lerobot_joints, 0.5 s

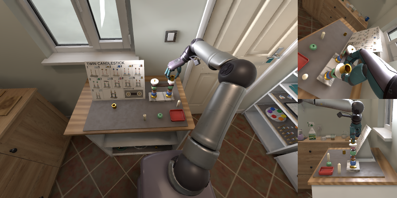R joints 34 51 36 59 9 83 -102, 608 -55 227, 0 0 -100, -5 100 0, 27, tips 15 25 124, 24 66 125, 7 67 125, -10 42 56, -22 42 51. Torso joints 705. Base. Head -4 52. Camera 18 147 754, 62 -4 -78, -7 -100 0
{"j1.pos": 34.1, "j2.pos": 50.8, "j3.pos": 36.4, "j4.pos": 59.4, "j5.pos": 8.9, "j6.pos": 83.1, "j7.pos": -101.8, "grip.pos": 28, "thumb_x.pos": 14.5, "thumb_y.pos": 24.8, "thumb_z.pos": 124.1, "index_x.pos": 24.0, "index_y.pos": 66.5, "index_z.pos": 125.3, "middle_x.pos": 6.8, "middle_y.pos": 66.9, "middle_z.pos": 125.1, "ring_x.pos": -10.0, "ring_y.pos": 41.8, "ring_z.pos": 56.2, "little_x.pos": -22.0, "little_y.pos": 42.3, "little_z.pos": 50.7, "t1.pos": 704.6, "forward.pos": 0.0, "left.pos": 0.0, "turn_left.pos": 0.0, "pan.pos": -4.1, "tilt.pos": 51.6}

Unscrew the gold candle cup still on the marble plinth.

{"j1.pos": 31.7, "j2.pos": 28.1, "j3.pos": 23.1, "j4.pos": 92.0, "j5.pos": 20.5, "j6.pos": 33.6, "j7.pos": -52.7, "grip.pos": 36, "thumb_x.pos": 14.7, "thumb_y.pos": 21.6, "thumb_z.pos": 124.2, "index_x.pos": 23.9, "index_y.pos": 71.1, "index_z.pos": 125.3, "middle_x.pos": 6.9, "middle_y.pos": 71.3, "middle_z.pos": 125.2, "ring_x.pos": -10.0, "ring_y.pos": 40.8, "ring_z.pos": 61.9, "little_x.pos": -21.0, "little_y.pos": 39.6, "little_z.pos": 55.3, "t1.pos": 704.5, "forward.pos": -0.2, "left.pos": 0.1, "turn_left.pos": 0.0, "pan.pos": -4.1, "tilt.pos": 51.6}
